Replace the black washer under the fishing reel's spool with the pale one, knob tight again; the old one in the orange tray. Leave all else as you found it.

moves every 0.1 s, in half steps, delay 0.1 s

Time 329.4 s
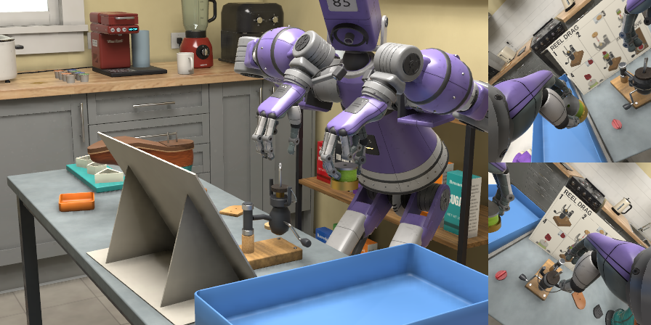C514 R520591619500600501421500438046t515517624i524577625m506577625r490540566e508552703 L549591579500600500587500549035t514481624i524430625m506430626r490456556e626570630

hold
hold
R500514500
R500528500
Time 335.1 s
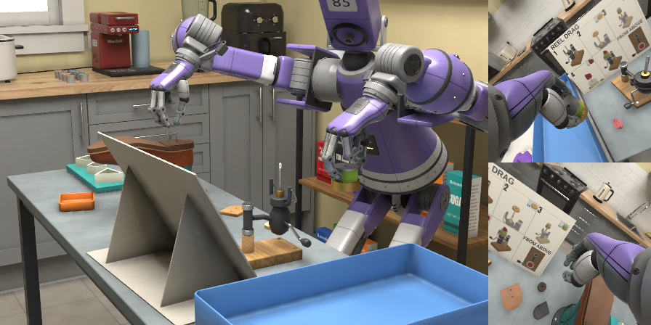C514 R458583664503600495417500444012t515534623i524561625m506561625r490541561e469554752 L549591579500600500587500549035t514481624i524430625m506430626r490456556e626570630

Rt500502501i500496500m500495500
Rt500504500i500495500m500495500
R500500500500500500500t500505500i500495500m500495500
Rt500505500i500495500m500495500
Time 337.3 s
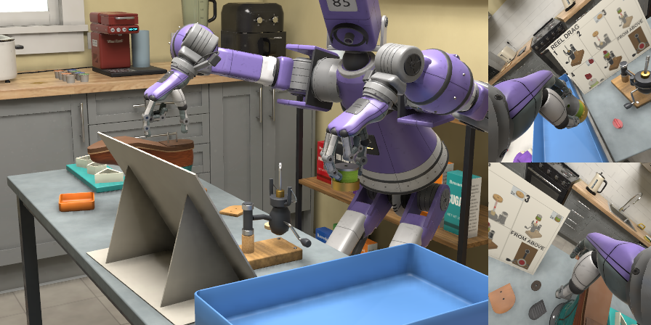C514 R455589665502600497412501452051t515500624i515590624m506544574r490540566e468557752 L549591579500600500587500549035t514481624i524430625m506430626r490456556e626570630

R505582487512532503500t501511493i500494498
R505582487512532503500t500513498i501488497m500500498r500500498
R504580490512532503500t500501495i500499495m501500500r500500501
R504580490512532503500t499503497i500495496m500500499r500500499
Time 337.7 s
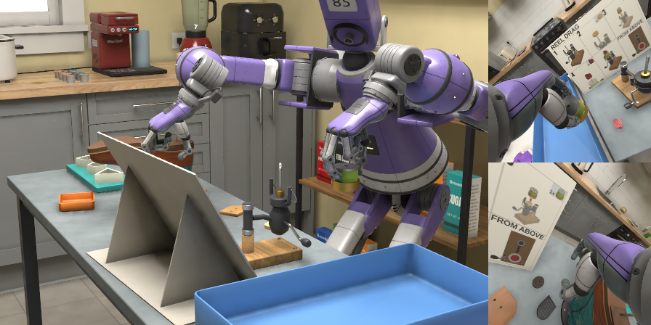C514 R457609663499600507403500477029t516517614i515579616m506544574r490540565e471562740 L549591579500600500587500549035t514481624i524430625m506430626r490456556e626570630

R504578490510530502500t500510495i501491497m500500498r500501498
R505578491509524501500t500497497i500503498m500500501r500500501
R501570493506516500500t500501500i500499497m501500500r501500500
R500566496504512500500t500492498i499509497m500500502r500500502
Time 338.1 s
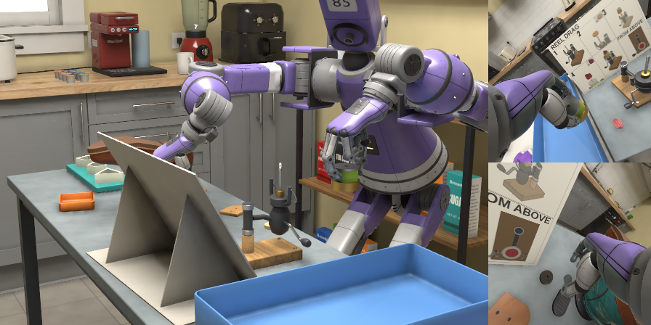C514 R458626661500599515400500499018t516524609i517570610m506544572r490541564e476570729 L549591579500600500587500549035t514481624i524430625m506430626r490456556e626570630

R501558497i500504499r500500501
R502550499
R500540500
R500524500t500499500
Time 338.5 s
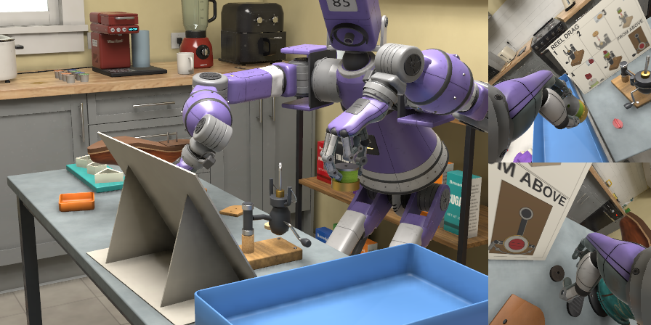C514 R458639660501599517400500505029t516516607i516578607m506544574r490540566e479577725 L549591579500600500587500549035t514481624i524430625m506430626r490456556e626570630

hold
hold
hold
R500512500500502500500
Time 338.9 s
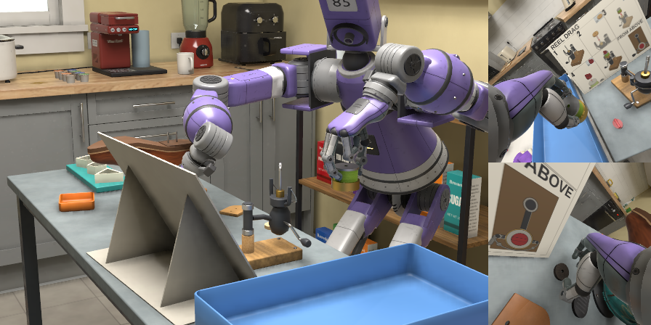C514 R458642660501599517400500504030t516516607i516578607m506544574r490540566e479579725 L549591579500600500587500549035t514481624i524430625m506430626r490456556e626570630

R502524499
R503528501
R500524500
R500520500
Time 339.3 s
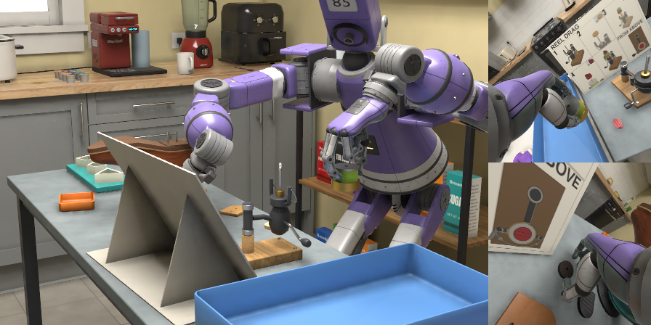C514 R458647660501599517400500505030t516516607i516578607m506544574r490540566e480581725 L549591579500600500587500549035t514481624i524430625m506430626r490456556e626570630

R500518500
hold
hold
hold
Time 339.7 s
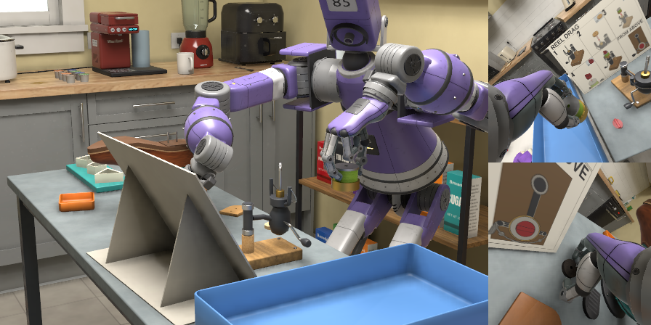C514 R458649660501599517400500505030t516516607i516578607m506544574r490540566e480583724 L549591579500600500587500549035t514481624i524430625m506430626r490456556e626570630

Rt501505499i500495500
hold
hold
Rt500504500i500495500
hold
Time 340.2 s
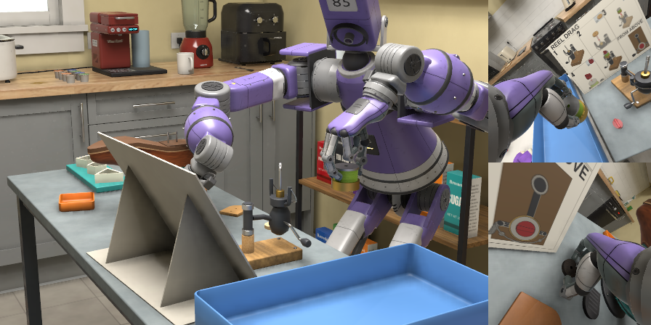C514 R458649660501599517400500505023t517520606i517573607m506544574r490540566e480583724 L549591579500600500587500549035t514481624i524430625m506430626r490456556e626570630

Ri500495500
Rt500498500i500500501
Rt500500499i500498499m500500499r500500499
Rt500503499i500497498m500500497r500500497
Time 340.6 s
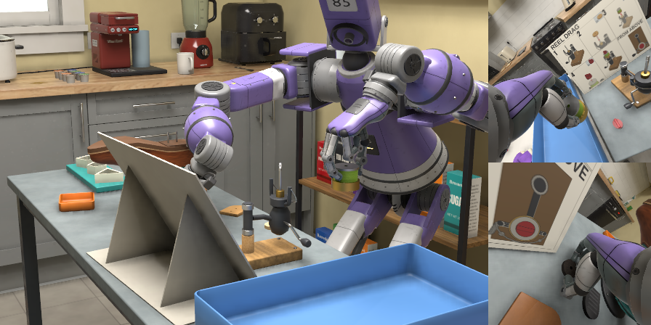C514 R458649660501599517400500505021t516521606i517570608m506544574r490540566e480583724 L549591579500600500587500549035t514481624i524430625m506430626r490456556e626570630

Rt500503499
Rt501504499i501495499m500500497r500500497
Rm500500497r500500497
Rm500500497
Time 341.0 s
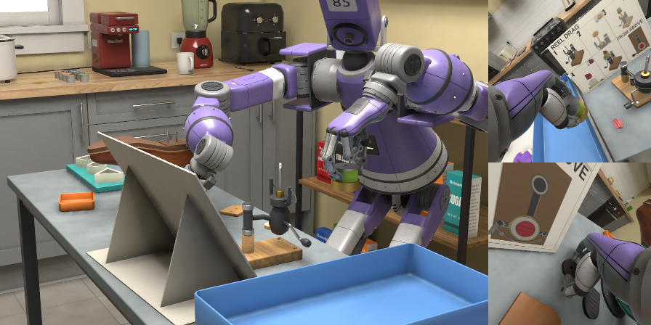C514 R458649660501599517400500505019t517522606i517569607m506544571r490540563e480583724 L549591579500600500587500549035t514481624i524430625m506430626r490456556e626570630

Rm500500497r500500497
Rt500503499m500500497r500501497
R500498500
R500490500m500500497r500501497
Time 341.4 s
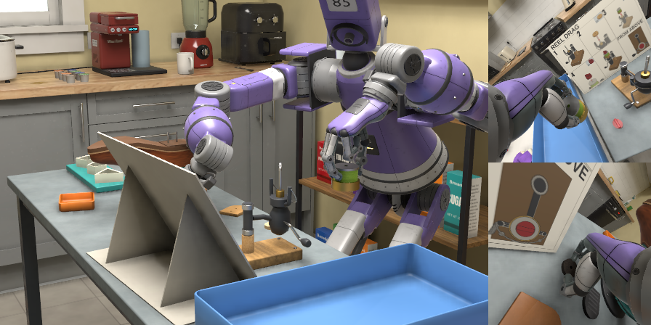C514 R458649660501599517400500505019t517523607i517569607m506544567r490541559e480583724 L549591579500600500587500549035t514481624i524430625m506430626r490456556e626570630

R500480500
R498470501500498500500
R496456502498498501500m500501498r500501499
R494434502498498501500
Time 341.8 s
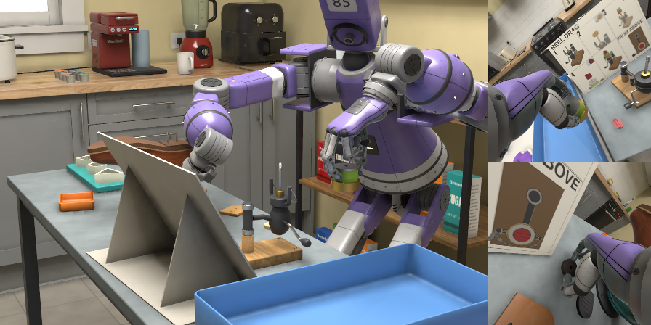C514 R458645660501599517400500505019t517523607i517569607m506544565r490541557e479580725 L549591579500600500587500549035t514481624i524430625m506430626r490456556e626570630

R493414505497496499500
R493402505496496500500
R493394505496496500500
R493394503496496500500
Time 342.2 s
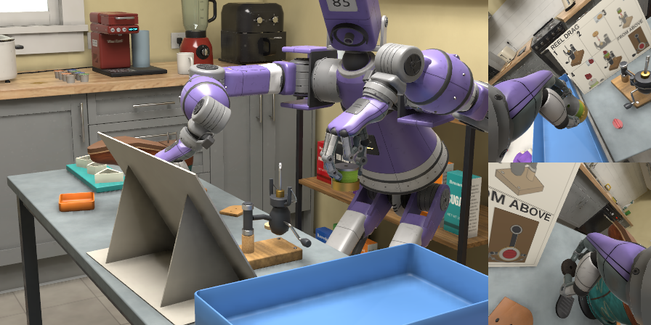C514 R456625661500599513400500502019t517523607i517569607m506545563r490542556e476571729 L549591579500600500587500549035t514481624i524430625m506430626r490456556e626570630

R490394507496496500500
R483394511496496500500
R474398520495494498500
R460408530493494499500
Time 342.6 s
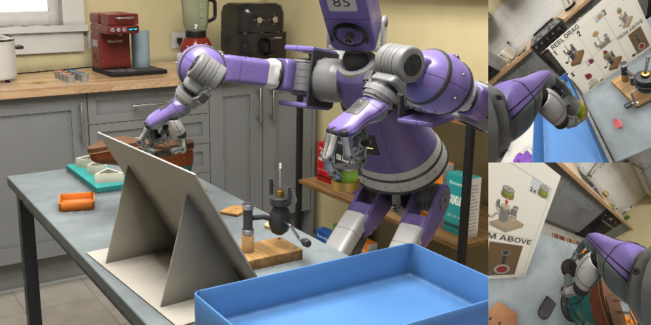C514 R453601663500600509400500498019t517523607i517569607m506545563r490542556e475560733 L549591579500600500587500549035t514481624i524430625m506430626r490456556e626570630

R444426543488494498500
R430446556486492497500
R422468563486492497500
R419486565488494497500
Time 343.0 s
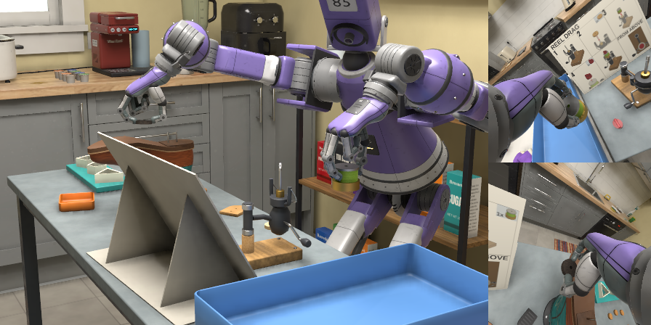C514 R440586673501600501400501492019t517523607i517569607m506545563r490542556e470554746 L549591579500600500587500549035t514481624i524430625m506430626r490456556e626570630

R415498566488494497500
R416506568485494495500
R415510571485496495500
R416508568488496497500
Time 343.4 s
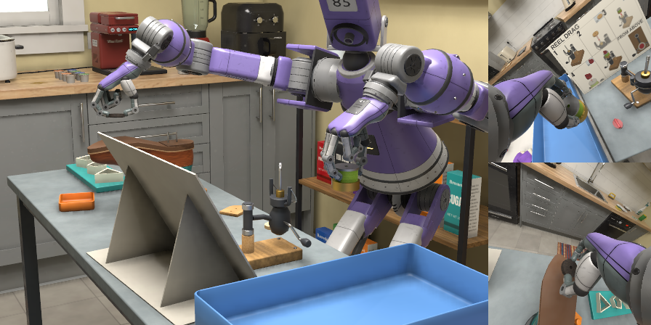C514 R422586687505599491401504488019t517523607i517569607m506545563r490542556e466557763 L549591579500600500587500549035t514481624i524430625m506430626r490456556e626570630

R415514566488494497500
R418524563487494495500
R422540561486494493500
R431560548488494492500
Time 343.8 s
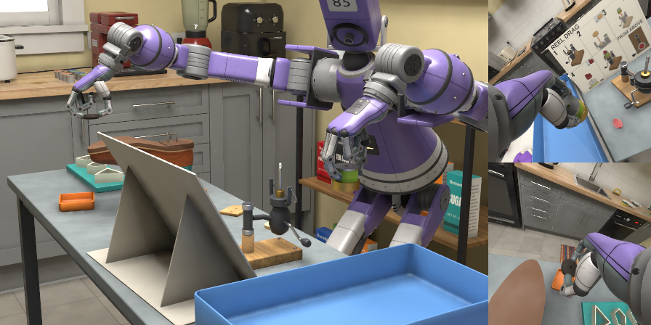C514 R403590701510598482402506483019t517523607i517569607m506545563r490542556e465562773 L549591579500600500587500549035t514481624i524430625m506430626r490456556e626570630

R443578535491496493500
R463594516494498492500
R477602503496498491500
R486606497497498493500
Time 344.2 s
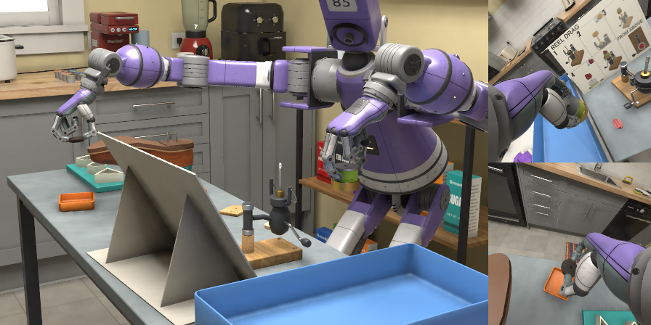C514 R393608707517596476403512479019t517523607i517569607m506545563r490542556e465569774 L549591579500600500587500549035t514481624i524430625m506430626r490456556e626570630

R490602496498498494500
R492590497498498494500
R494576496
R497558497
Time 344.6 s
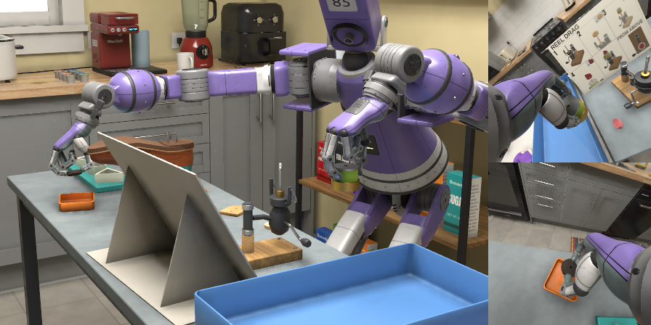C514 R391629707522594475404517477019t517523607i517569607m506545563r490542556e464578769 L549591579500600500587500549035t514481624i524430625m506430626r490456556e626570630

R500538500500500500500
hold
R500502500
hold
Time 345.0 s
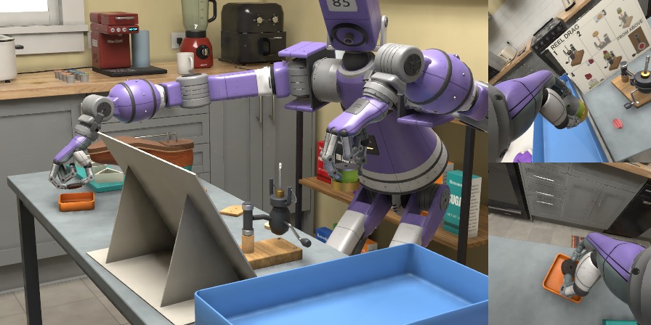C514 R391636707522594475404517477019t517523607i517569607m506545563r490542556e465582767 L549591579500600500587500549035t514481624i524430625m506430626r490456556e626570630

hold
R506512504495502504500e499498529
R512524508488502507500
R510528509489502505500
R505528507493500503500
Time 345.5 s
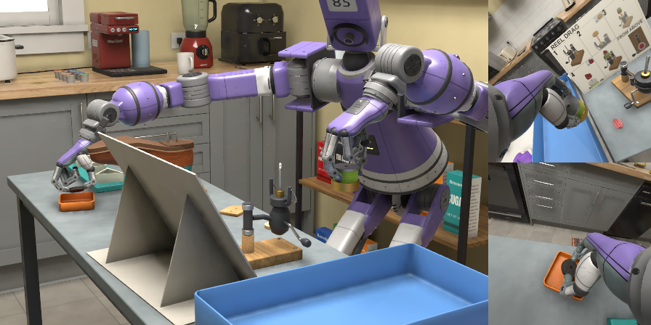C514 R392639708519593470403512477019t517523607i517569607m506545563r490542556e465582773 L549591579500600500587500549035t514481624i524430625m506430626r490456556e626570630

R503524501
R500520500t499504498i500495500r500501499
R500512500
hold
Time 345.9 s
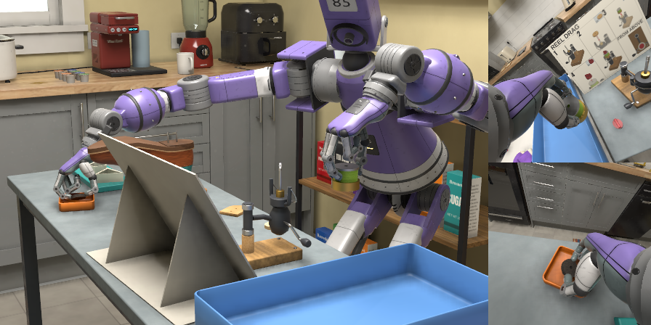C514 R392644708518593468403511477019t517523607i517569608m506545563r490543556e465584775 L549591579500600500587500549035t514481624i524430625m506430626r490456556e626570630

R500500500
hold
Rt501502499i501496499
Rt500501500i500499500
Rt500499500i500501500
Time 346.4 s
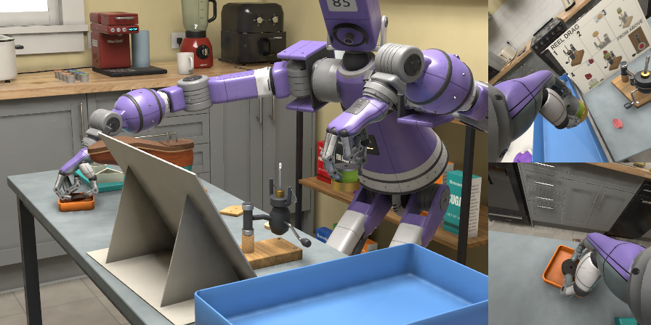C514 R392644708518593468403511477019t516523607i517569609m506545563r490543555e465585775 L549591579500600500587500549035t514481624i524430625m506430626r490456556e626570630

Rt499499500
Rt500498500i500502500
Rt500497500i500503500
Rt499495500i499506500m500500502r500499502
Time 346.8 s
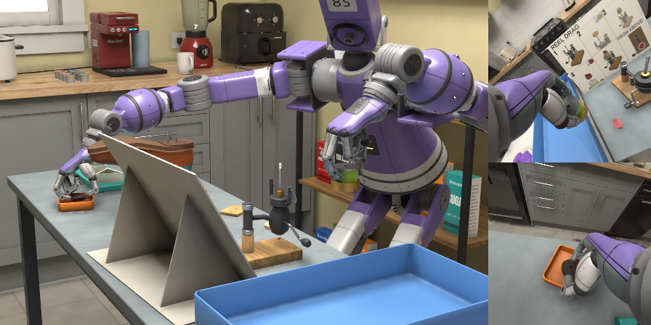C514 R392644708518593468403511477021t516522607i517571609m506545563r490543555e465585775 L549591579500600500587500549035t514481624i524430625m506430626r490456556e626570630

Rt500497500i499505499m500499506r500499505
Ri499503499m500500506r500499505
Ri500501499m500500506r500499505
R500498500i500500499m500500505r500499505
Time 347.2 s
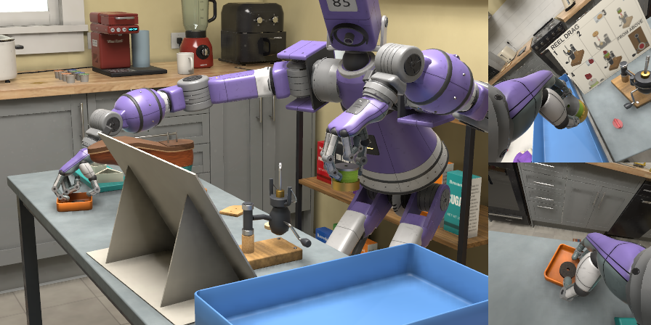C514 R392644708518593468403511477027t516518607i516576608m506544568r490542559e465585775 L549591579500600500587500549035t514481624i524430625m506430626r490456556e626570630

R500488500t500500499m500499505r500499505
R500472500r500499504
R500456500
R501448502
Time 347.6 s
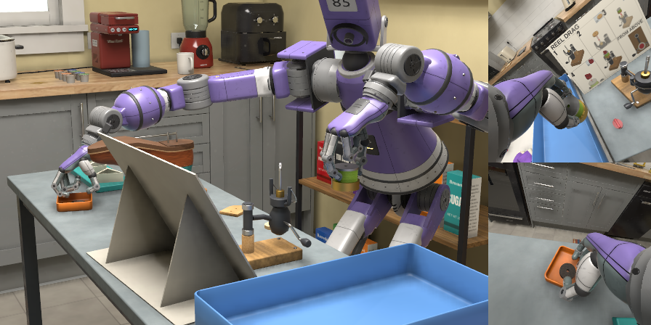C514 R392641708518593468403511477026t516518606i516576607m506543574r490541565e465583776 L549591579500600500587500549035t514481624i524430625m506430626r490456556e626570630

R500452500
R500462500
R500482500
R500494500
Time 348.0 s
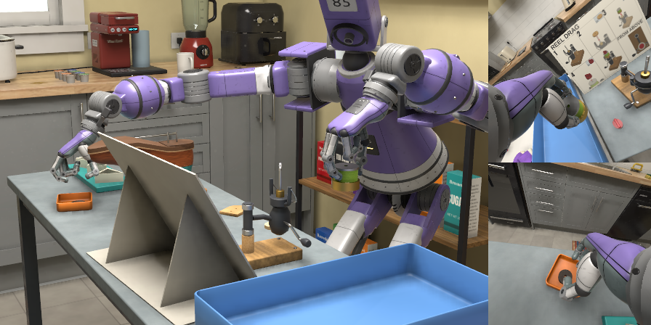C514 R393631708518593468403511477026t516518606i516576607m506543574r490540566e465580777 L549591579500600500587500549035t514481624i524430625m506430626r490456556e626570630

hold
hold
R509484501t500497501i500503500
R520464502500498500500
R534440503
